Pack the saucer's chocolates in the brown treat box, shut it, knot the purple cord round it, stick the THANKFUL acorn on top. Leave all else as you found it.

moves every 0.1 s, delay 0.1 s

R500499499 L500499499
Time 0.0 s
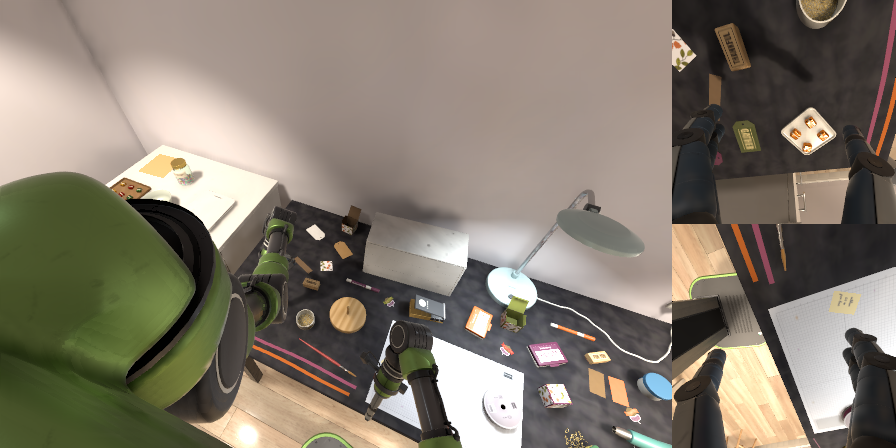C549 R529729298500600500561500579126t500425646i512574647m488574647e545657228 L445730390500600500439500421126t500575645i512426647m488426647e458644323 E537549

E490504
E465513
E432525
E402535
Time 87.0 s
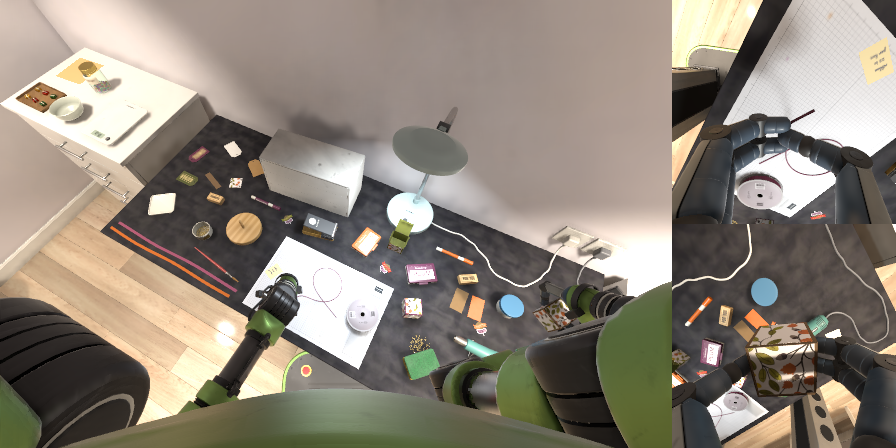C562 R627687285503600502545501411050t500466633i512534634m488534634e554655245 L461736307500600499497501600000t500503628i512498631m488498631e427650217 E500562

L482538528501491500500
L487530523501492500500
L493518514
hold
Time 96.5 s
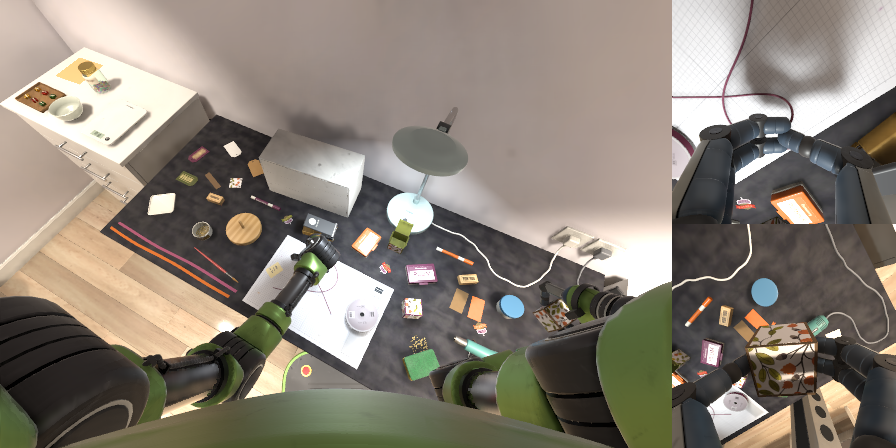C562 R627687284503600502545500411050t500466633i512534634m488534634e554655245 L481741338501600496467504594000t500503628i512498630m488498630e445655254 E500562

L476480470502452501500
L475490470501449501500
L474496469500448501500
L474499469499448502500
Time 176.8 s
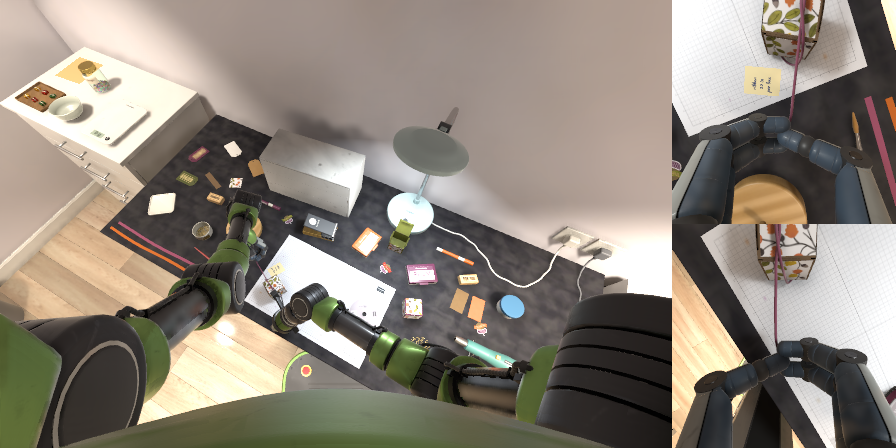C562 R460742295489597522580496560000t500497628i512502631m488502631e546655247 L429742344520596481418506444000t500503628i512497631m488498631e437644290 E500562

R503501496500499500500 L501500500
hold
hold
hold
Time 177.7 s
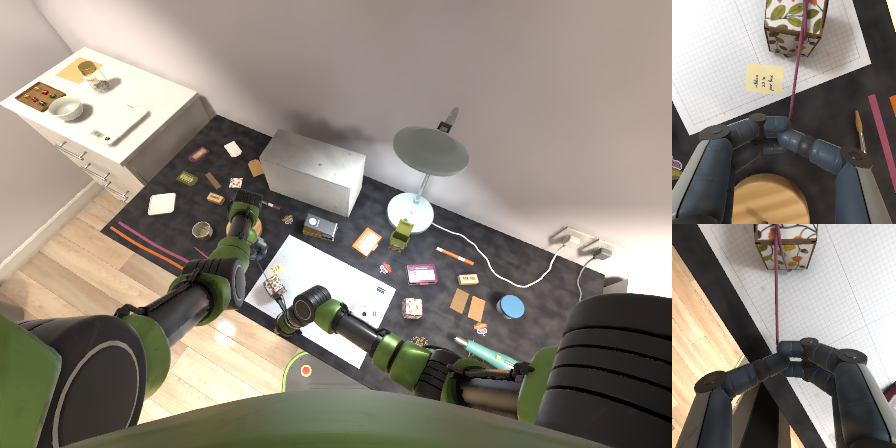C562 R462742293489597521579496561000t500497628i512502631m488502631e548655246 L429742345520596481418506444000t500503628i512497631m488498631e437643291 E500562

R507500495501500500500 L499499506
R506500494 L499499505
R506500493 L498499506
R505499492 L497499505
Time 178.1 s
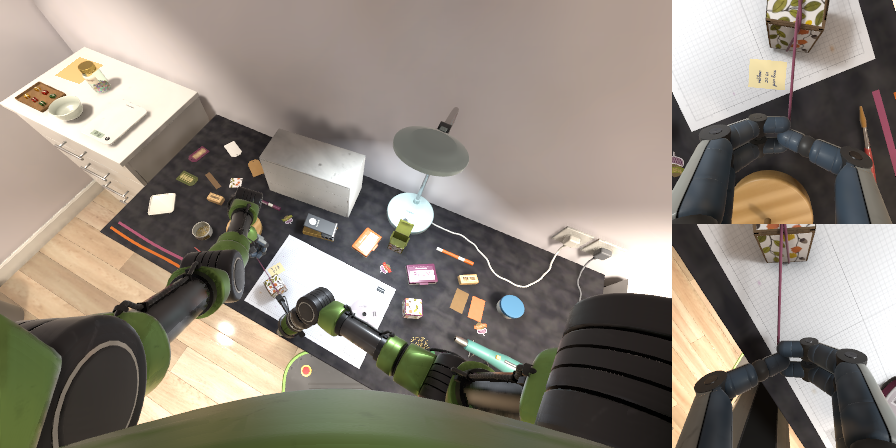C562 R464742292489597522579495561000t500497628i512502631m488502631e550655245 L429742347520596481418506444000t500503628i512497631m488498631e437641295 E500562

R500500500 L501499498
hold
L502498496
hold
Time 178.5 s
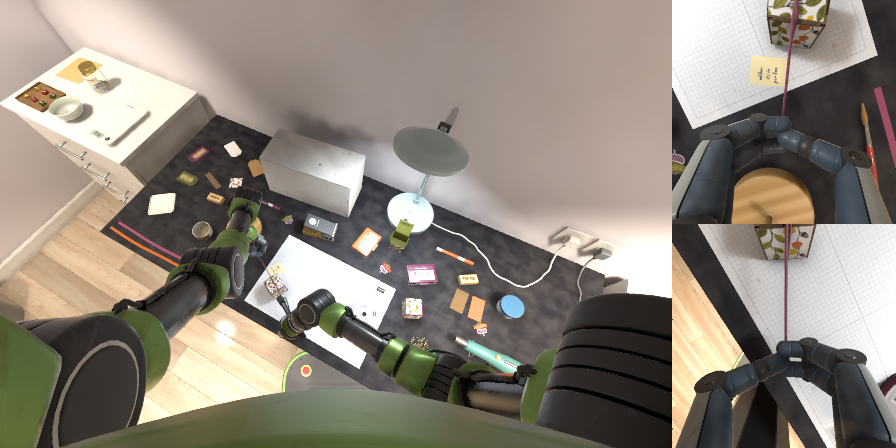C562 R464742292489597522579495561000t500497628i512501631m488502631e550655244 L429742347520596481418506444000t500502628i512498631m488498631e437640295 E500562

hold
hold
hold
hold
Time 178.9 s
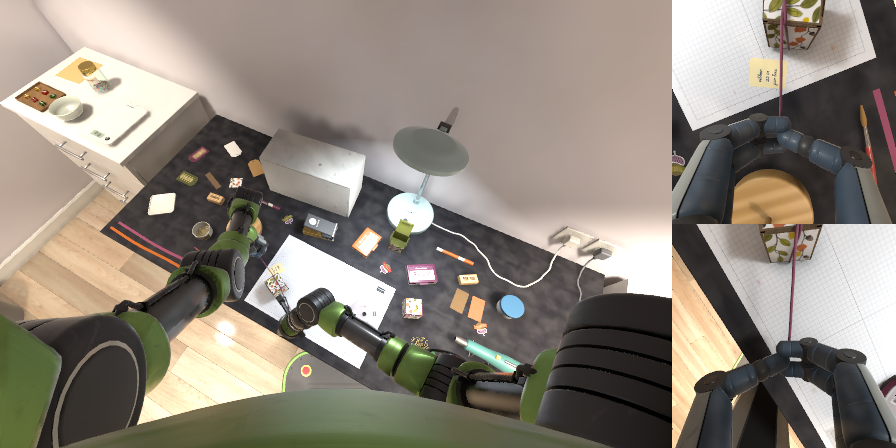C562 R464742292489597522579495561000t500497628i512501631m488502631e550655245 L429742347520596481418506444000t500502628i512498631m488498631e437641295 E500562

hold
hold
hold
hold
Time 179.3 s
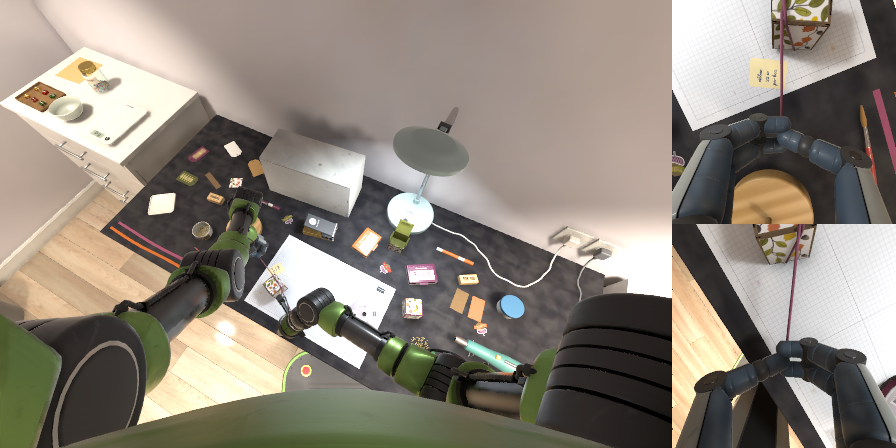C562 R464742292489597522579495561000t500497628i512501631m488502631e550655245 L429742347520596481418506444000t500502628i512498631m488497631e437641295 E500562

hold
hold
hold
hold
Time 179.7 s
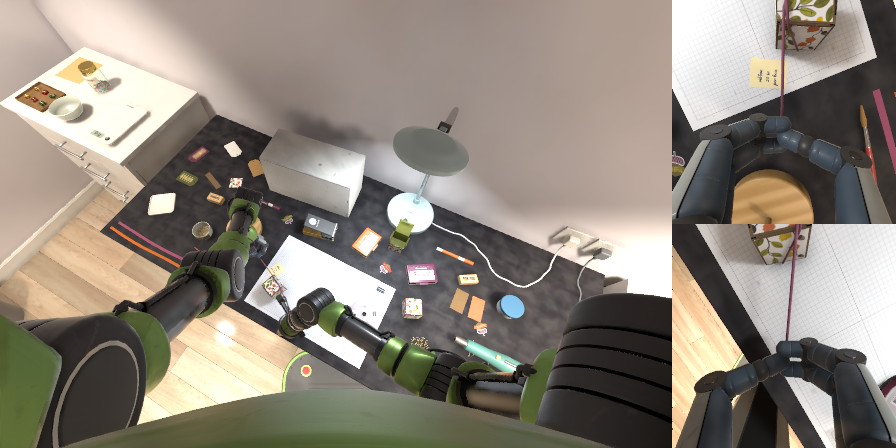C562 R464742292489597522579495561000t500497628i512501631m488502631e550655245 L429742347520596481418506444000t500502628i512498631m488497631e437641295 E500562

hold
hold
hold
hold
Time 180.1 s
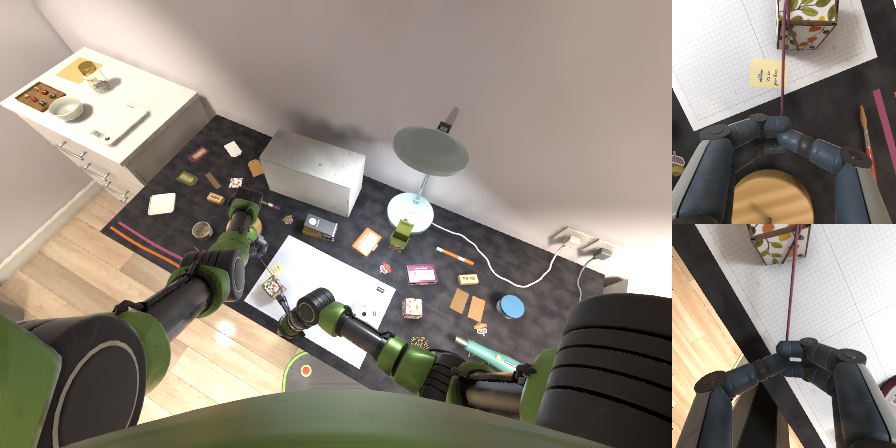C562 R464742292489597522579495561000t500497628i512501631m488502631e550655245 L429742347520596481418506444000t500502628i512498631m488497631e437641295 E500562

hold
hold
hold
hold
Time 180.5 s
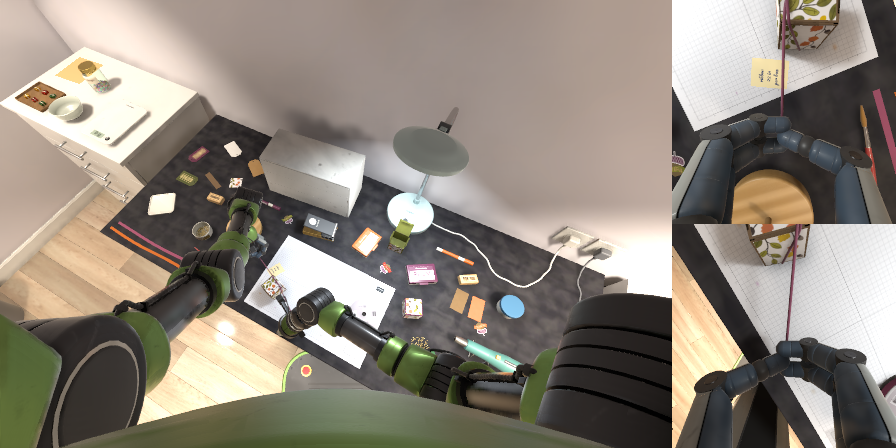C562 R464742292489597522579495561000t500497628i512501631m488502631e550655245 L429742347520596481418506444000t500502628i512498631m488497631e437641295 E500562

hold
L498498496500498500500
R499499498 L496498493500497500500
R498499498 L493498490501496500500
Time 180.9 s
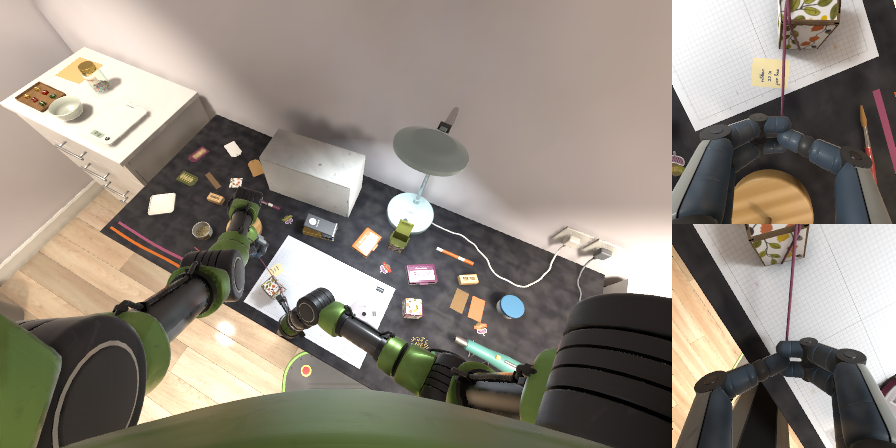C562 R464742292489597522579495561000t500497628i512501631m488502631e550655245 L429742347520596481418506444000t500502628i512498631m488497631e437641294 E500562

L492498489501495499500
R498499499 L492499488501495499500
R497499499 L493498489501495499500
R497498499500501501500 L493499489501495500500
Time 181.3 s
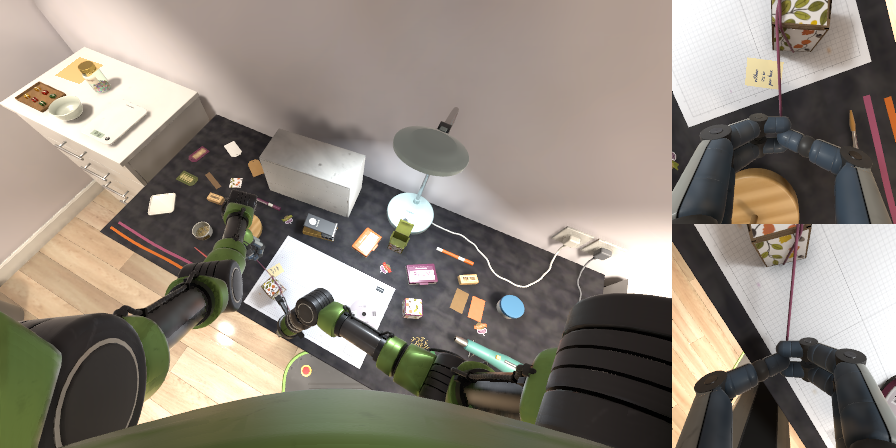C562 R464742292489597522579495561000t500497628i512501631m488502631e550655245 L426742344522596483421507439000t500502628i512498631m488497631e436644289 E500562

L493498490500496500500
R499499499 L495499492500497500500
hold
hold
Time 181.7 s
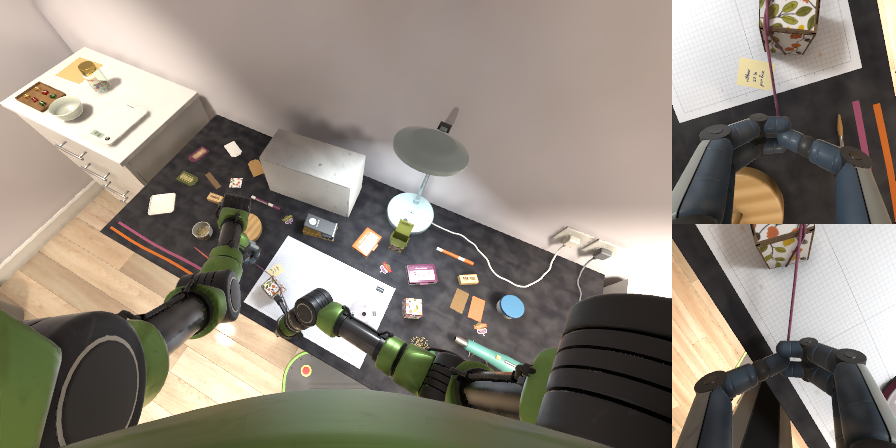C562 R463742292489597522580496560000t500497628i512501631m488502631e549655245 L424741341523596485424508436000t500502628i512498631m488498631e435646285 E500562

hold
L501499499
hold
Rt500504498i500496498m500496498 Lt500496499i500504499m500505499
R501499499t500488510i500513509m500513509 L500499499t500513510i500488509m500488509
Rt500470515i500529513m500529513 Lt500531515i500472513m500472513
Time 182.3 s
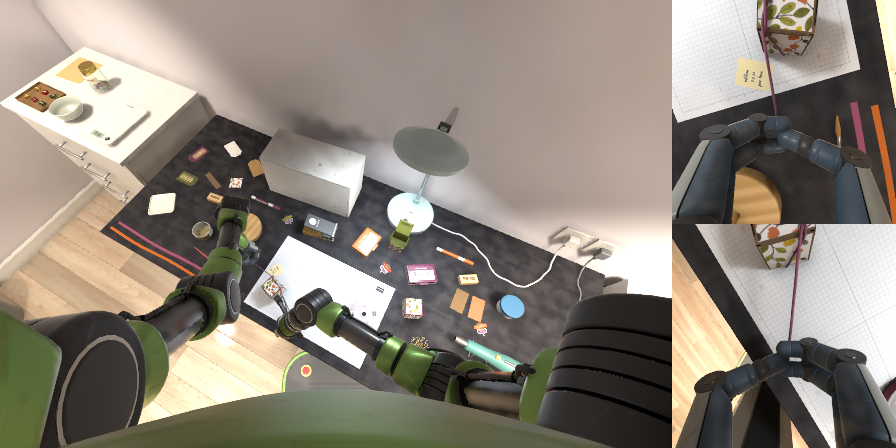C562 R462742292489597522580496560000t500496629i512502631m488502631e549655245 L424742341523596485424508435000t500503629i512497632m488497632e435646285 E500562

Rt500463515i500535513m500535513 Lt500537514i500466512m500466512
Rt500471508i500530507m500530507 L500499500t500530508i500470507m500470507
Rt500482503i500520503m500520503 Lt500518503i500480503m500480503
hold
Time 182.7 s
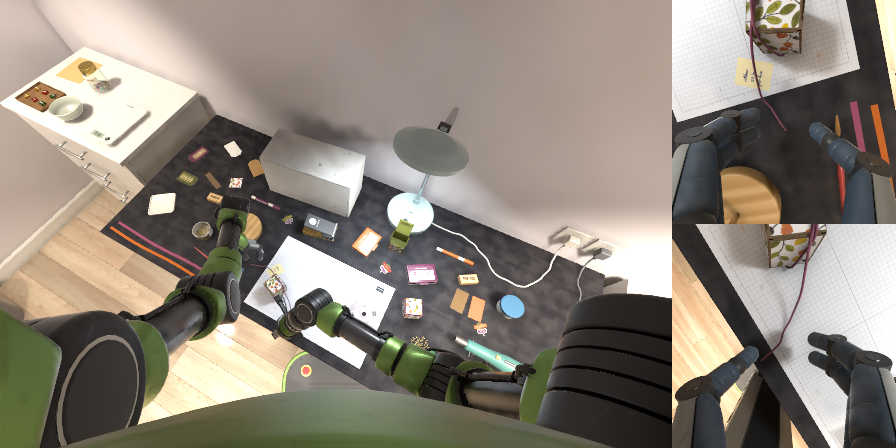C562 R463742292489597522580496560059t500460645i512537646m488537645e549655245 L423741341523596485424508435059t500540645i512463645m488463645e435646285 E500562

Ri500505501m500505501 Li500495501m500495501
R501499499
L500499499
R502499499
L499499499
R502499498
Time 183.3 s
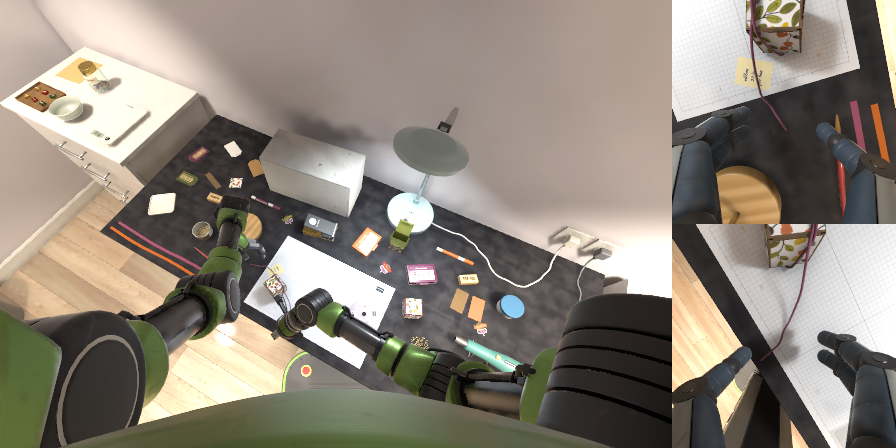C562 R463741292489597522580496560073t500455645i512544647m488545647e550655245 L423741341523596485424508435072t500545645i512455647m488455647e435646285 E500562

L499498500
R502499498
hold
L500499500
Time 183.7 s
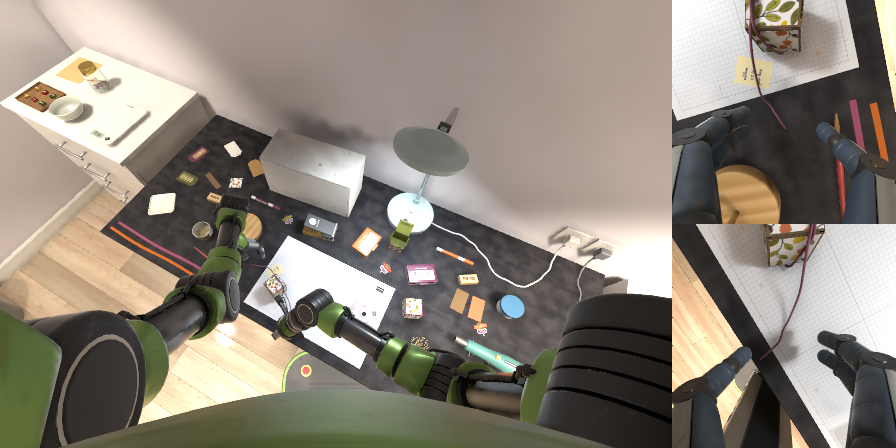C562 R463741292489597522580496560073t500455645i512544647m488545647e550655245 L423741341523596485424508435072t500545645i512455647m488455647e435646285 E500562

R502500499 L499499500
hold
R502499498
R502499498 L500499500
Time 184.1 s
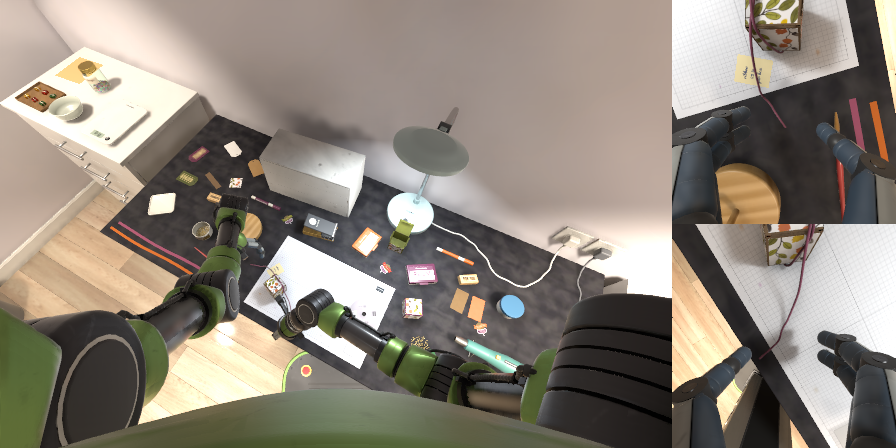C562 R464741292489597522580496560073t500455645i512544647m488545647e550655244 L422741341523596485424508435072t500545645i512455647m488455647e435646285 E500562

R502499498 L499498500
hold
R502499499
hold
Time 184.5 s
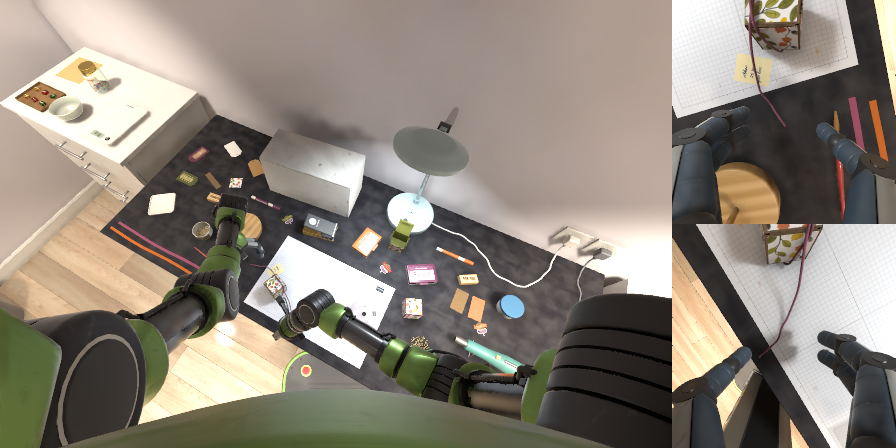C562 R464741291489597522580496560073t500455645i512544647m488545647e551655244 L422741341523596485424508435072t500545645i512455647m488455647e434646286 E500562

R502499499 L499499500
R502499498
hold
hold
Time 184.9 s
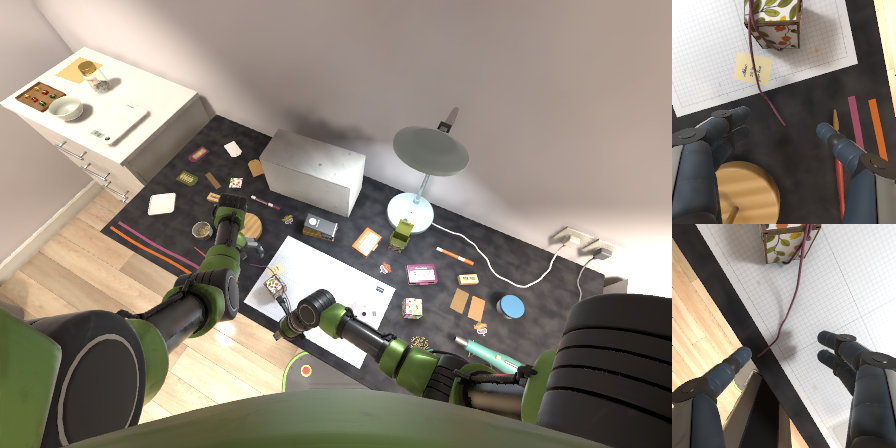C562 R464741291489597522580496560073t500455645i512544647m488545647e551655244 L422741342523596485424508435072t500545645i512455647m488455647e434645286 E500562

R501499499 L499498500
R502499499
hold
R502499499
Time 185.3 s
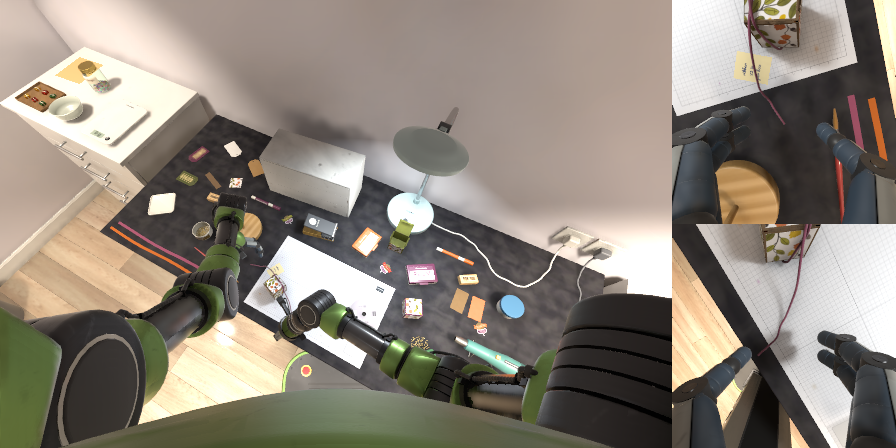C562 R465741291489597522580496560073t500455645i512544647m488545647e551655244 L421741342523596485424508435072t500545645i512455647m488455647e434645286 E500562

L499499500
R502492498 L498491500
R504479497 L497478501
R505467496 L496466501
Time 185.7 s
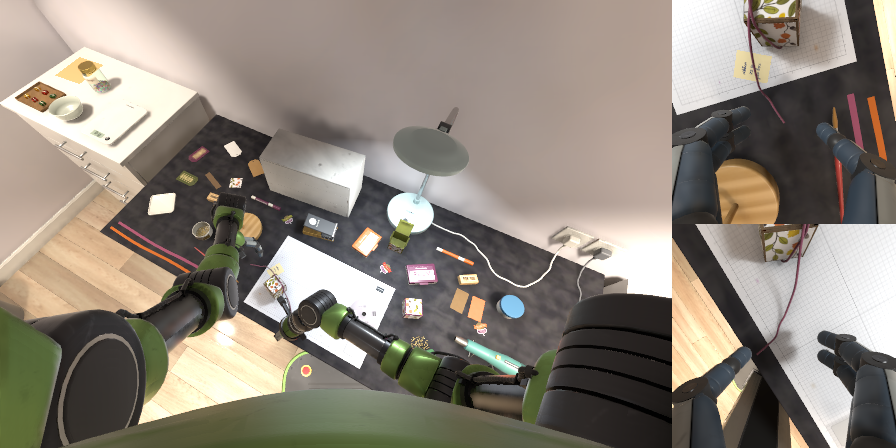C562 R465740291489597522580496560073t500455645i512544647m488545647e552655243 L421740342523596485424508435072t500545645i512455647m488455647e434645286 E500562

R506460496 L496460501
R505465497 L497465500
R504478498 L498478500
hold
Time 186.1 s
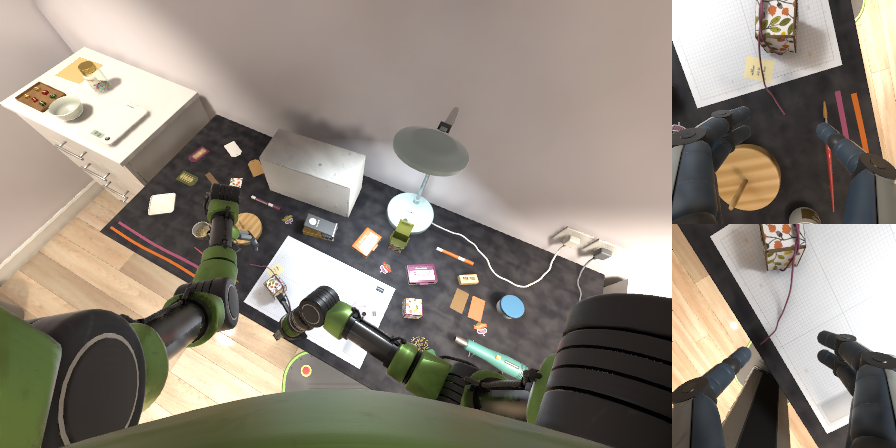C562 R467729290488597522580496560073t500455645i512544647m488545647e556655240 L419729343523596485424508435072t500545645i512455647m488455647e434648281 E500562

hold
hold
R500499499
hold
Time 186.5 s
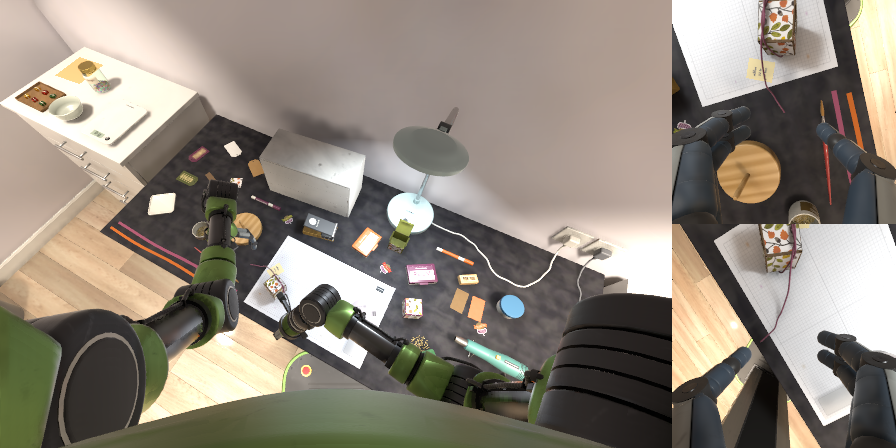C562 R467727290489597522580496560073t500455645i512544647m488545647e557655240 L419727343523596485424508435072t500545645i512455647m488455647e434648281 E500562

hold
hold
L501498499
R500500499
hold
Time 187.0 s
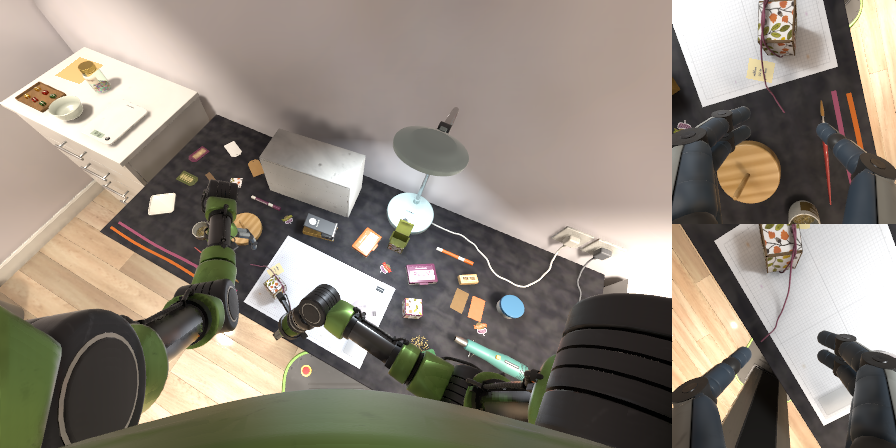C562 R467727290489597522580496560073t500455645i512544647m488545647e557655240 L419726343523596485424508435072t500545645i512455647m488455647e434648281 E500562

hold
hold
R524497511498504500500t500505493i500495494m500495494
R547494524495509500500
R566493533493513499500t500505493i500495493m500495493
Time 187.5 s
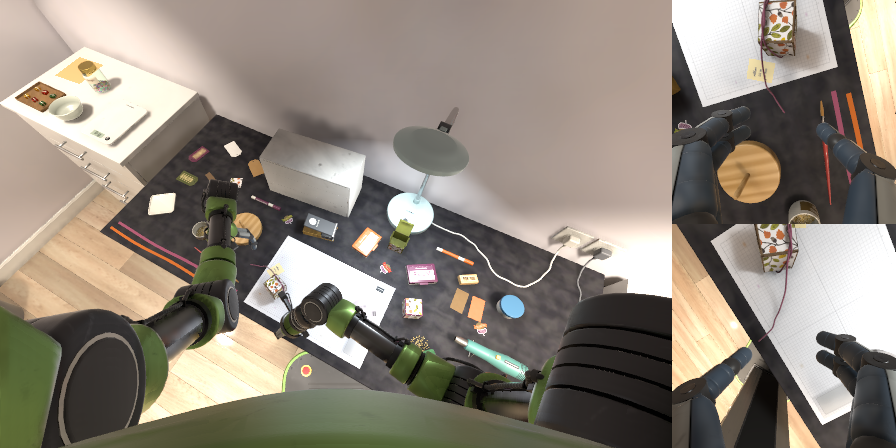C562 R470726292489597521581496559066t500458642i512541644m488541644e557655240 L419726343523596485424508435072t500545645i512455647m488455647e434648281 E500562

R572492536493515499500t500505493i500496493m500496493
R573493536493515499500t500503500i500499500m500499500
R573492536494516499500t500507498i500496499m500496499
R574493532494517498500t500502500i500499500m500499500
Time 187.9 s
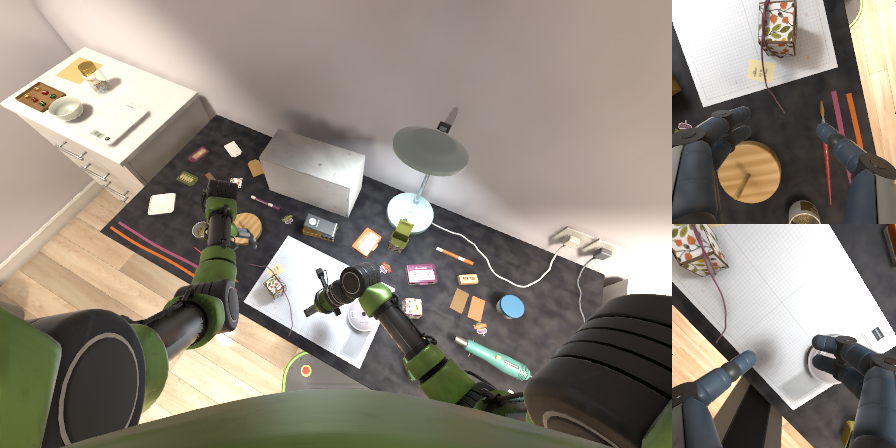C562 R493724303492599514589501545057t500463637i512537639m488537639e559654232 L419726343523596485424508435072t500545645i512455647m488455647e434648281 E500562

R575494528494519498500t500505498i500496498m500495498
R577496521494522498500t500501493i500498493m500497493
R578497514494524498500t500501494i500498493
R580498506494527498500t500501495i500498494m500498494
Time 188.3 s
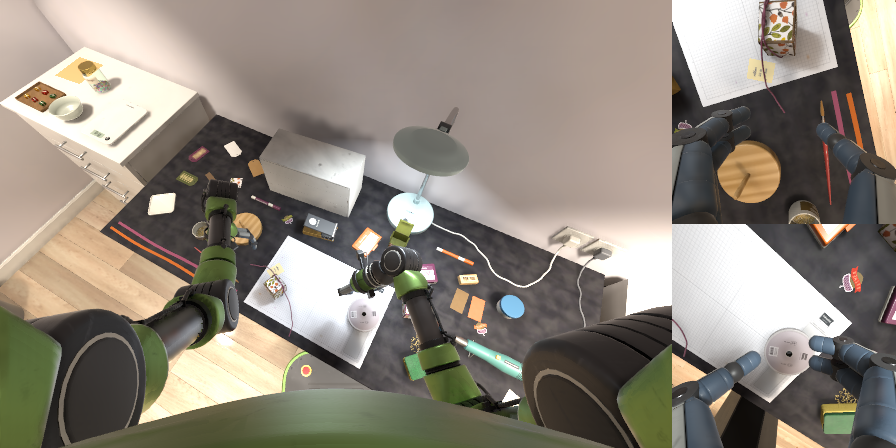C562 R518722312495600508597503524047t500468632i512532634m488532634e555654228 L419726343523596485424508435072t500545645i512455647m488455647e434648281 E500562

R581500499494530498500t500501500i500499500m500500499
R582501495494532498500t500507497i500495498m500496498
R582502492495533498500t500501500i500499500m500499500
R582502490495533498500t500499500i500500499
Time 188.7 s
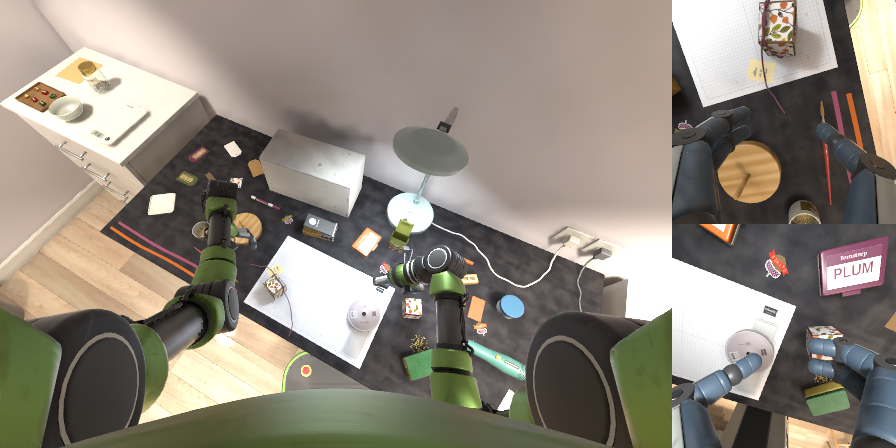C562 R544722312497600502599503491041t500471629i512530631m488530631e548653226 L419726343523596485424508435072t500545645i512455647m488455647e434648281 E500562

R581502486495533498500t500500501i500498500m500497500
R580503482496534498500t500503499m500498499
R578505478497535498500t500502500m500498500
R577506472498535498500t500503499i500498500m500497500
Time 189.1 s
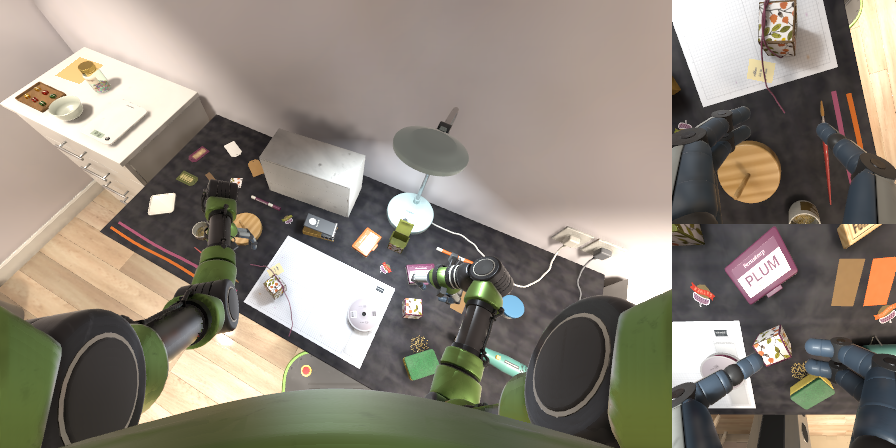C562 R571723308497600498589502454039t500472629i512528631m488528630e542654229 L419726343523596485424508435072t500545645i512455647m488455647e434648281 E500562

R576507468498535498500t500500501i500499500m500499500
R575507464499536498500
R573509463500536497500
R566514466501533497500
